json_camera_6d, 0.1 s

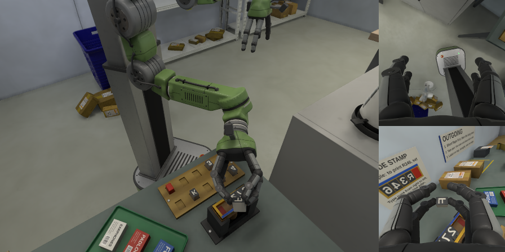R 103 150 474, -9 85 -52, -94 10 33, 20, tips 18 -18 146, 18 18 146, -18 19 147, -18 -19 147. L 256 -324 848, 6 77 63, -57 55 -62, 126, tips 18 74 147, 18 -74 147, -18 -74 147, -18 74 147. Base. Camera 1416, -5 -72 -69
{"right": {"position": [0.103, 0.150, 0.474], "rotation": [-0.334, -0.517, -0.788, -0.938, 0.103, 0.330], "gripper": 0.020, "thumb": [0.018, -0.018, 0.146], "index": [0.018, 0.018, 0.146], "middle": [-0.018, 0.019, 0.147], "ring": [-0.018, -0.019, 0.147]}, "left": {"position": [0.256, -0.324, 0.848], "rotation": [0.821, 0.320, -0.472, -0.568, 0.547, -0.615], "gripper": 0.126, "thumb": [0.018, 0.074, 0.147], "index": [0.018, -0.074, 0.147], "middle": [-0.018, -0.074, 0.147], "ring": [-0.018, 0.074, 0.147]}, "base": [0.000, 0.000, 0.000]}

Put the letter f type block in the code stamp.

{"right": {"position": [0.095, 0.148, 0.485], "rotation": [-0.392, -0.468, -0.792, -0.898, 0.009, 0.440], "gripper": 0.020, "thumb": [0.018, -0.018, 0.146], "index": [0.018, 0.019, 0.146], "middle": [-0.018, 0.009, 0.144], "ring": [-0.018, -0.008, 0.143]}, "left": {"position": [0.256, -0.324, 0.848], "rotation": [0.821, 0.320, -0.473, -0.568, 0.547, -0.615], "gripper": 0.126, "thumb": [0.018, 0.074, 0.147], "index": [0.018, -0.074, 0.147], "middle": [-0.018, -0.074, 0.147], "ring": [-0.018, 0.074, 0.147]}, "base": [0.000, 0.000, 0.000]}
